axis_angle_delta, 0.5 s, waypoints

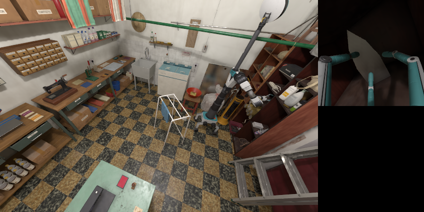R 764 -27 1070, 99 16 0, 8 -49 -87, 73, tips 0 -44 199, 37 21 200, -37 21 200. Base. Camera -878 -1710 2116, -11 71 -70, 98 20 5

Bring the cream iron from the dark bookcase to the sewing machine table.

position: -1.2 3.5 0.0; rotation: -0.07 -0.16 0.99 2.0; gripper: 13.7; thumb: 0.0 -3.3 0.0; index: 2.9 1.7 0.0; middle: -2.9 1.7 0.0
base: 0.0 0.0 0.0
